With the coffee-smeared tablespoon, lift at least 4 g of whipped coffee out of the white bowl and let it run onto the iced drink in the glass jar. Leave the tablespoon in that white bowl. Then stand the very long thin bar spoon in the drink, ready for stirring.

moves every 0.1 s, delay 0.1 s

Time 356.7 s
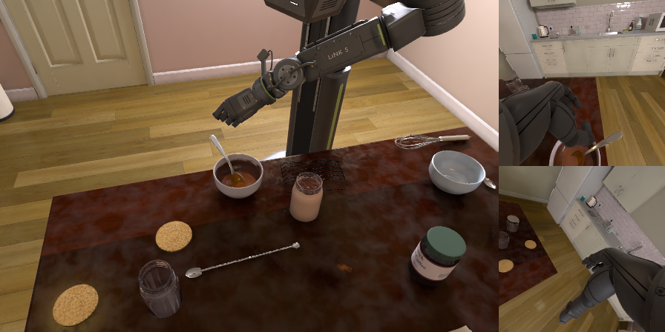C544 R441529453500600500420500440081t513490603i518589604m503590605r489590602l476588586e475500540 L491624427466581548581500559015t514480591i514441591m505463562r492466555l482467550e590552417

R501470502e500472498 L500470502e498470500
R501470502e500472498 L500471502e497470499
R500470502e499472498 L500470502e498470499
R500470502e499471498 L500470501e498470499
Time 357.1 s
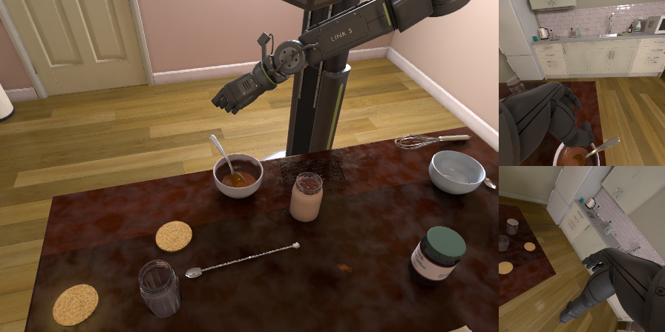C544 R441520453500600500420500440081t513490603i518589604m503590605r489590602l476588586e475491540 L491615427466581548581500559015t514480591i514441591m505463562r492466555l482467550e590543417

R500470502e499471498 L500469501e498469500
R501470502e500471498 L500469502e498469500
R501472503e499471499 L501472502e497471499
R501477503e499473500 L501478502e497475499
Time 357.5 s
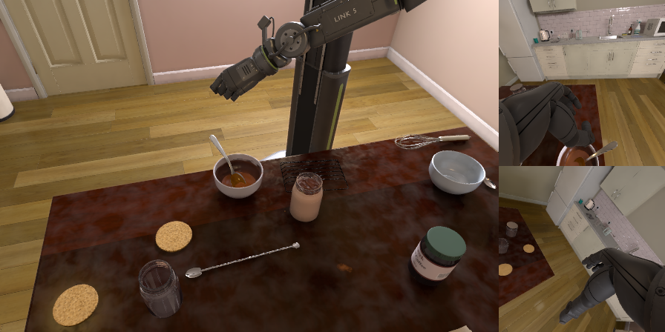C544 R441511452500600500420500440081t513490603i518589604m503590605r489590602l476588586e475481540 L490606427466581548581500559015t514480591i514441591m505463562r492466555l482467550e590533417

R500485503e499481500 L501486502
L500492502
R500497502
hold
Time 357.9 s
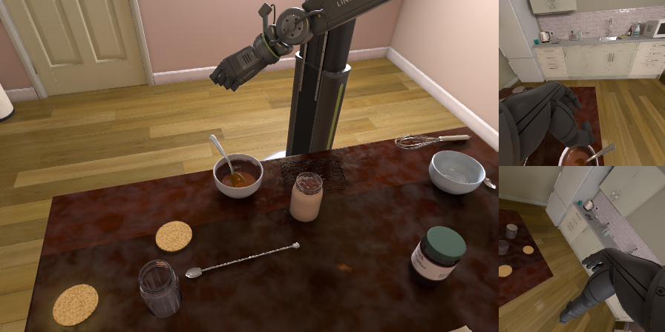C544 R441506453500600500420500440081t513490603i518589604m503590605r489590602l476588586e475476541 L491601427466581548581500559015t514480591i514441591m505463562r492466555l482467550e590529417

hold
hold
hold
Lt500501501i500498503m500500502
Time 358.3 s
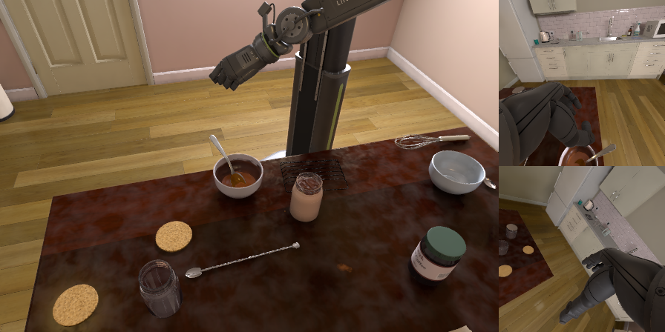C544 R441506452500600500420500440081t513490603i518589604m503590605r489590602l476588586e475476541 L491601427466581548581500559015t514480591i514441591m505463562r492466555l482467550e590529417

Lt501506507i500492509m499499511r499500503l500500502
Lt500517513i501480513m498489529r499498524l501502513
Lt500526511i502474509m498464539r498474544l499490534
Lt499523506i504479504m499454531r496451543l494464539
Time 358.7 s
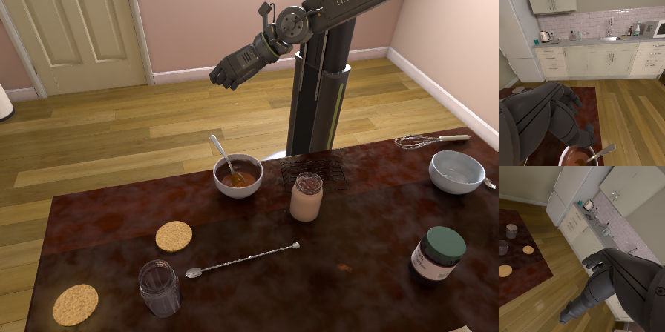C544 R441506453500600500420500440081t513490603i518589604m503590605r489590602l476588586e475476541 L491601427466581548581500559035t514490601i514427603m504460582r491468569l483469557e590529417

Lt499514501i503489500m500459515r499450524l493447524
Lt499506499m500477502r500470505l495457505
Lm500489499r501485498l499478495
Lr500492498l500490495
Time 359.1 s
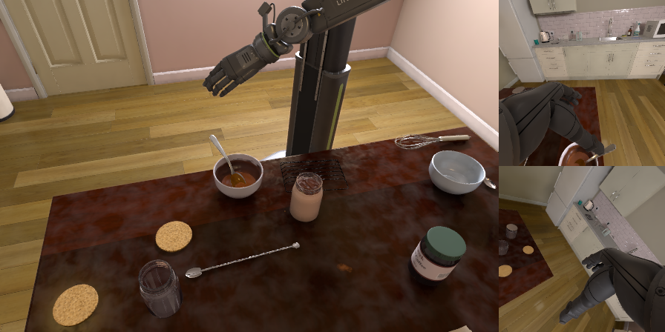C544 R441506453500600500420500440081t513490603i518589604m503590605r489590602l476588586e475476541 L491601427466581548581500559081t513509604i517411604m503413606r489417604l476419589e590529417

Lm500498500
L500500502499501500500
L500503504496503500500r500499500
L501508507492508499500
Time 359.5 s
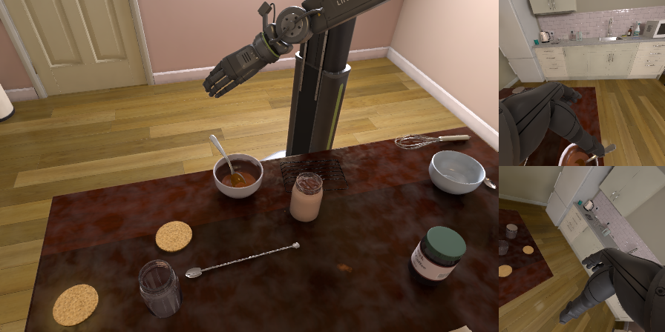C544 R441506453500600500420500440081t513490603i518589604m503590605r489590602l476588586e475476541 L491601427466581548581500558081t513510603i517411604m503410605r489410602l477414587e590529417

L501515511486514498500e491508498
Re499502498 L501522515479521497500e487511497
L501530520472528497500e484518496
Re499499498 L500535524466535498500e482521496
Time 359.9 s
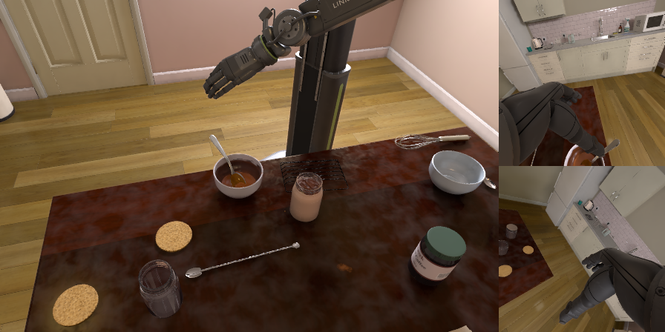C544 R441506453500600500420500440081t513490603i518589604m503590605r489590602l476588586e475476541 L491606430474588539589506545081t513510603i517411604m503410605r489410602l477413586e587532416

Re499500498 L500540527461541499500e480528497
L499542529457546500500e480534499
L498544532453550502500e481540501
L496544534451553505500e484546504
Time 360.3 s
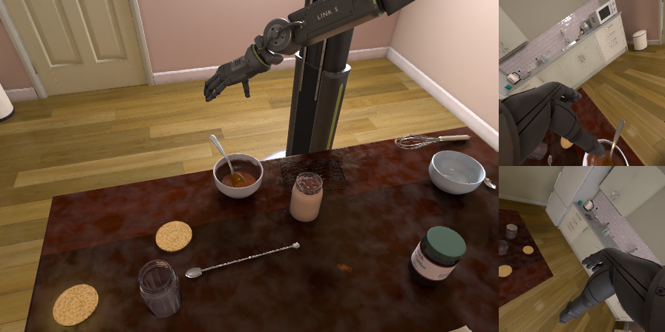C544 R441506453500600500420500440081t513490603i518589604m503590605r489590602l476588586e475476541 L491619436486599508599514498081t513510603i517411604m503410605r489410602l477413586e581542416

L493542535449554508500e486552508
L491538535447553510500e491557513
L490533535446551512500e497561518
L491528533445548513500e503562523
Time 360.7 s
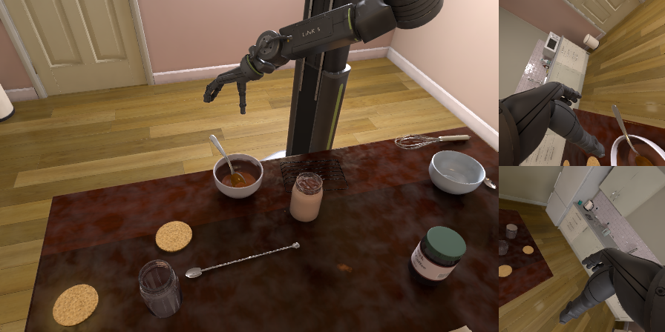C544 R441506453500600500420500440081t513490603i518589604m503590605r489590602l476588586e475476541 L488632445471590466580503440081t513510603i517411604m503410605r489410602l477413586e578558419

L493523530444543513500e510562528
L496518526444538512500e516559533
L501513521445533510500e522555537
L506510515446527507500e527550540
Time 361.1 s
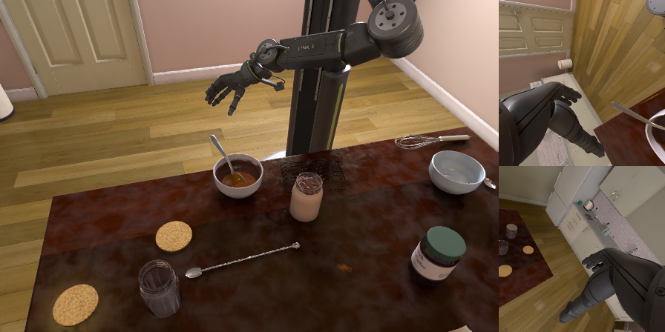C544 R441506453500600500420500440081t513490603i518589604m503590605r489590602l476588586e475476541 L485638453439556443547467418081t513510603i517411604m503410605r489410602l477413586e581577428

L512508510448522503500e530543541
L516507505451517500500e531537541
L520506501455514497500e531530540
L522505498460511495500e530523537
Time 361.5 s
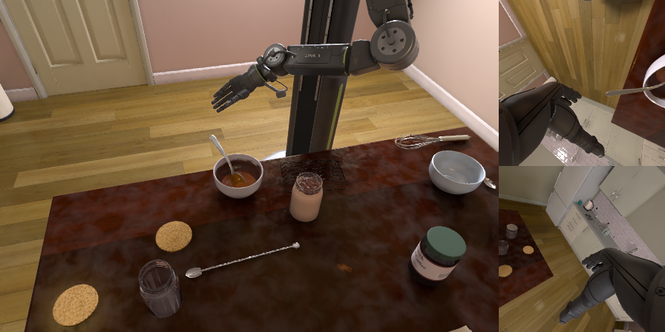C544 R441506453500600500420500440081t513490603i518589604m503590605r489590602l476588586e475476540 L488640455422517440529425441081t513510603i517411604m503410605r489410602l477413586e590589440

L523505497465508494500e527517532
L521504497471506494500e523513527
L517504497478504494500e517509521
L512502498485502495500e512506515
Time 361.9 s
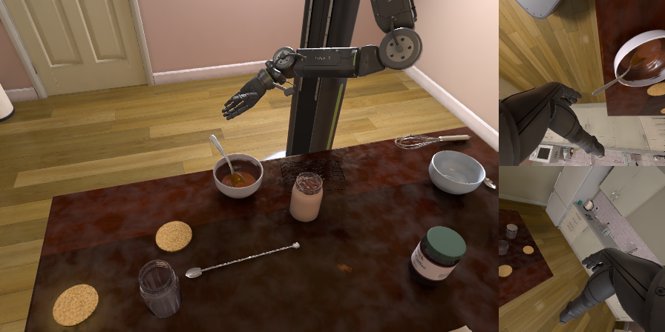C544 R441506453500600500420500440081t513490603i518589604m503590605r489590602l476588586e475476540 L494641454418502443520407468081t513510603i517411604m503410605r489410602l477413586e598593449

L507501500491501497500
hold
hold
hold
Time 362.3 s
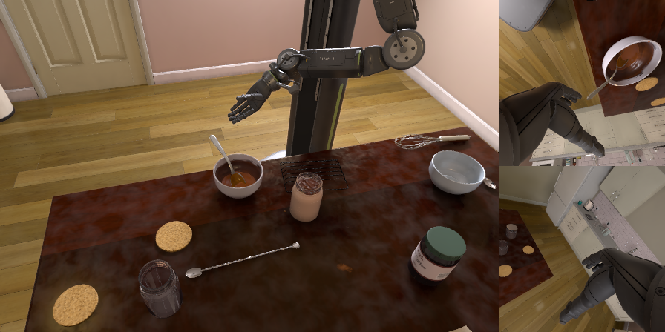C544 R441506453500600500420500440081t513490603i518589604m503590605r489590602l476588586e475476540 L496641454417500444517405475081t513510603i517411604m503410605r489410602l477413586e600594451

hold
L499503500t500492501i500504501m500505500r500505500l500504502
L498507500t500486501i500510501m500510500r500510500l500508504
L497515499t500485501i500512501m500512500r500512500l500510505
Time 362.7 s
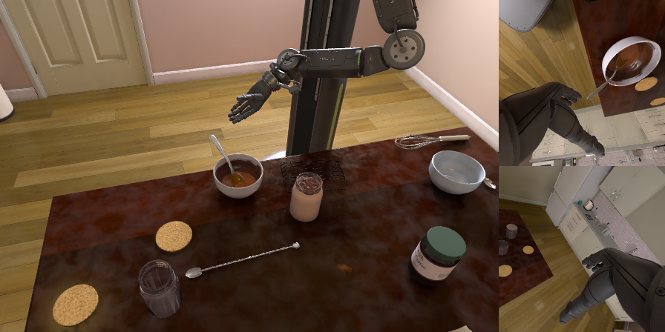C544 R441506453500600500420500440081t513490603i518589604m503590605r489590602l476588586e475476540 L496641454417500444517405475081t513506604i517413605m503413605r489413602l477416588e600594452

L495522498t499488500i500512500m500512500r500512500l500512503
L494528498t499488500i500511500m500512500r500512500l500511501
L494530497t500488500i500511500m500512500r500512500l500512500
L494531497499500499500t500494500i500511500m500512500r500512500l500504500
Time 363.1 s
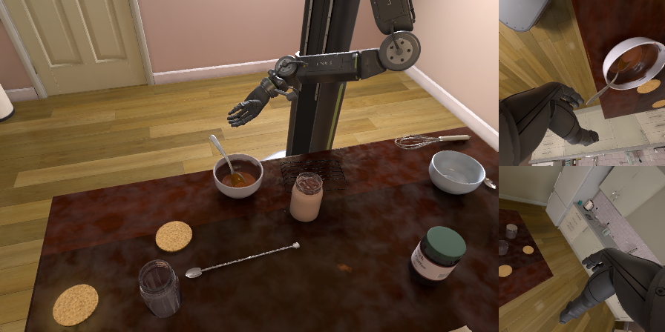C544 R441506453500600500420500440081t513490603i518589604m503590605r489590602l476588586e475476540 L494648453418500443517405475049t512490605i517429606m503428605r489428602l477431592e598597454

L494531497t500496500i500504500m500505500r500505500l500504500
L493529497t500497500i500505500m500505500r500505500
L493527497t501491498i500505499m500502499
L492522495t500499500i500503500m500502500r500502500
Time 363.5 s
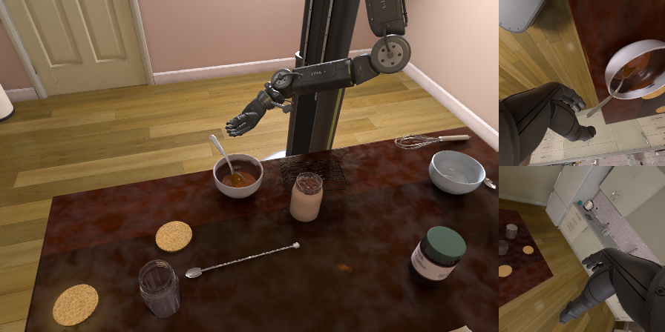C544 R441506453500600500420500440081t513490603i518589604m503590605r489590602l476588586e475476540 L492658451418500443517404476034t513484605i517437606m503437605r489437602l477436592e594601458

L491518495t501492498i500505499m500503499r500501500
L489513493t500503500i500499500m500501500
L488508493t500502500
L487504492
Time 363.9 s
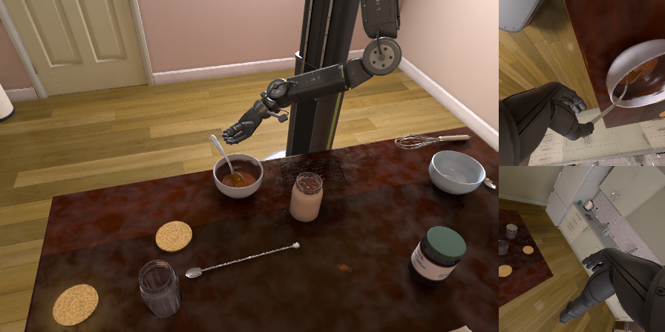C544 R441506453500600500420500440081t513490603i518589604m503590605r489590602l476588586e475476540 L489664449417500444517404476027t513479603i517441605m503439605r489438602l477436592e590603460

L486501492
L486500491
L486500491
L488499492
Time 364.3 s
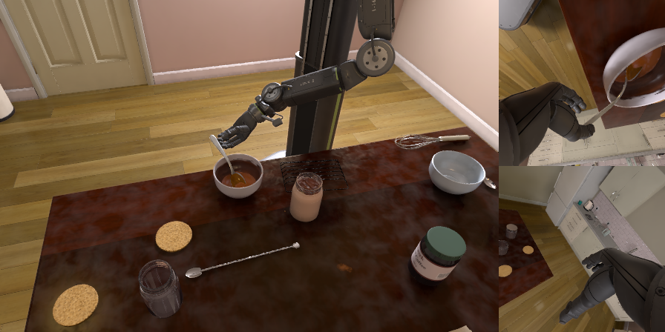C544 R441506453500600500420500440081t513490603i518589604m503590605r489590602l476588586e475476540 L485664446418500443517404476030t513482604i517439605m503439605r489438602l477436592e585603459

L490499494
L494499497
hold
hold
